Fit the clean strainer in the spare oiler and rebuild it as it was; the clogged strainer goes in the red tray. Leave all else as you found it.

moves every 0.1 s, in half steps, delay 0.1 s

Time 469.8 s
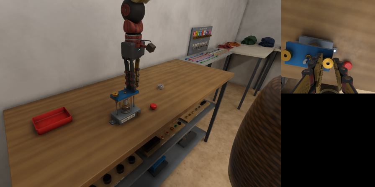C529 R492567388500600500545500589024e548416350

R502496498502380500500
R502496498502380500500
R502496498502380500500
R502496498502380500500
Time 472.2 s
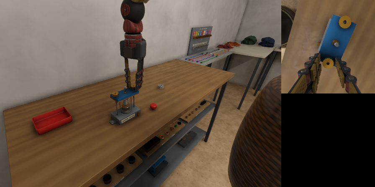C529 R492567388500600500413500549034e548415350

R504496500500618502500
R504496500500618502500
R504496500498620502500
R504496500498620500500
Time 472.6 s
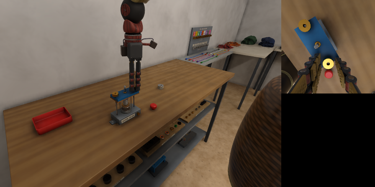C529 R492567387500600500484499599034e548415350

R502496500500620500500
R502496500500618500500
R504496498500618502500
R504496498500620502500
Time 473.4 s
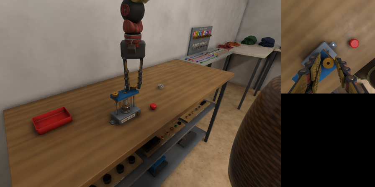C529 R492567388500600500600500494034e548416350

R504496498500594500476
R504496498500544500500
hold
hold
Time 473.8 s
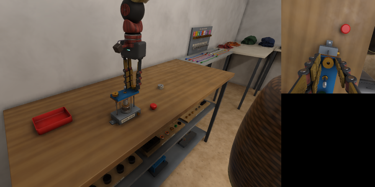C529 R492566387500600500583500444034e548416350

R504498500500500500500
hold
hold
hold
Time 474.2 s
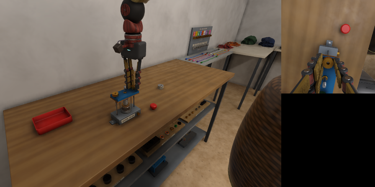C529 R492567387500600500583500444024e548416350

R502496500
hold
R502496500500474500500
R502496500500426500500
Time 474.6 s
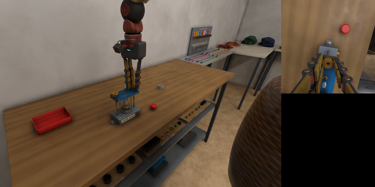C529 R492567387500600500584500446024e548416350

R502496500500392500500
R502496500500382500500
R502496500500382500500
R502496500500382500500
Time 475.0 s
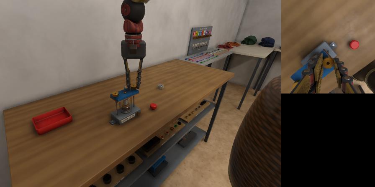C529 R492567388500600500598500521024e549416350

R502496500502380500500
R502496500502380500500
R502496498502380500500
R502496498502380500500
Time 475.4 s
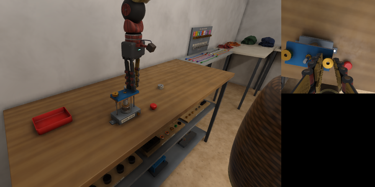C529 R492566388499600500544500590024e549416350

R502496498502380500500
R502496498502380500500
R502496498502380500500
R502496498502382500500
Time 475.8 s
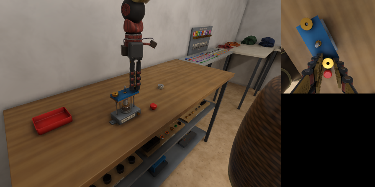C529 R492566388500600499457501590024e549416350

R502496498502382500500
R502496498502380502500
R502496498502380502500
R502496498502380502500
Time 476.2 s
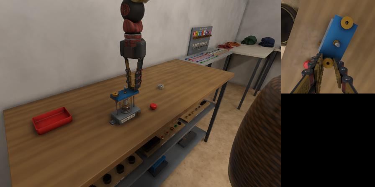C529 R492566388500600500403500523024e549416350

R502496498500380500500
R504496498500380500500
R504496498500408500510
R504496498500456500500
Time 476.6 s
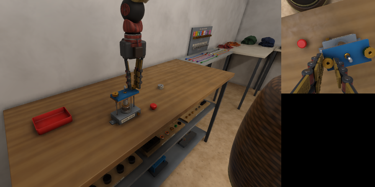C529 R492566388500600500420500440024e549416350

hold
hold
R504496498500500500500
hold
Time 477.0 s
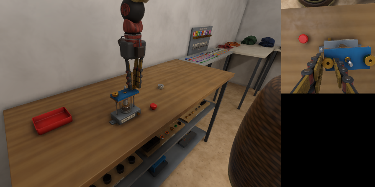C529 R492566387500600500427500432027e549416349

hold
hold
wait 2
R504496500500550502500
R504498502500600502500
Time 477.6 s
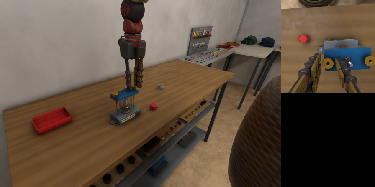C529 R492566387500600500427500432034e549416349

R504498500500618500500
R502496500500618500500
R502496500500618502500
R504496500500620502500
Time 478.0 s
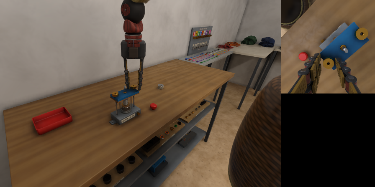C529 R492566388500600500401500517034e549416349

R504496498498620500500
R502496500498620500500
R502498500500620500500
R502496500500618500500
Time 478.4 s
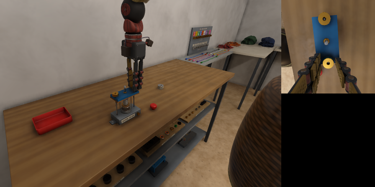C529 R492566388500600500443500582034e549416350

R504496498500618502500
R504496500500620502500
R504496500498620500500
R502496500498618500500
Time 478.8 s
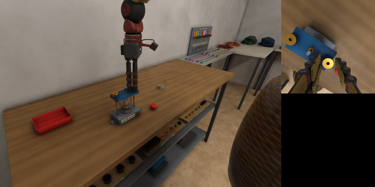C529 R492567388500600501528500596034e549416349

R502496500500618500500
R502496498500620502500
R504496498500620502500
R504496498500620500500
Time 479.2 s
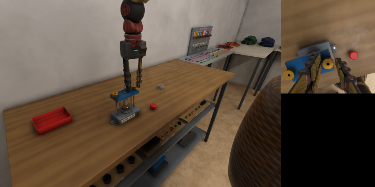C529 R492566388500600500593500538034e549416349

R504496500498618500500
R502496500498610502476
R502496500500570502500
hold
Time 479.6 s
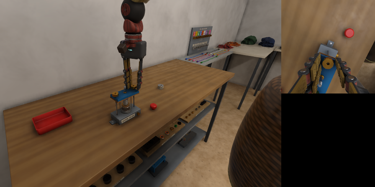C529 R492566388500600500588500453034e549416350

R504496498500504500500
hold
hold
hold
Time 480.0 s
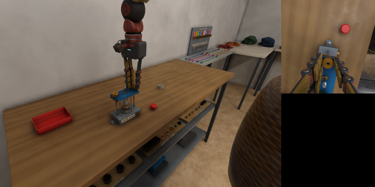C529 R492566388500600500582500443025e549416350

hold
hold
hold
R502498500500490500500
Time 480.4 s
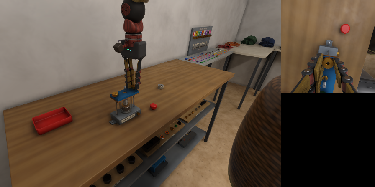C529 R492566388500600500582500443024e549416350

R502496500500450500500
R502496500502406500500
R502496500502384500500
R502496500500380500500
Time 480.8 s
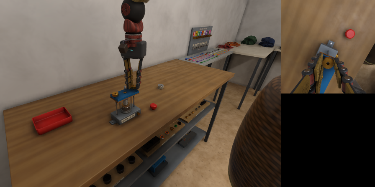C529 R492566388500600500597500477024e549416350

R502496500500382500500
R504496500502382500500
R504494500502380500500
R504494500502380500500
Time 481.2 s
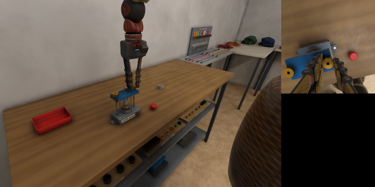C529 R492566388499600500572500570024e549416350

R504494500502380500500
R504494500502380500500
R504494500502380500500
R504494500502380500500
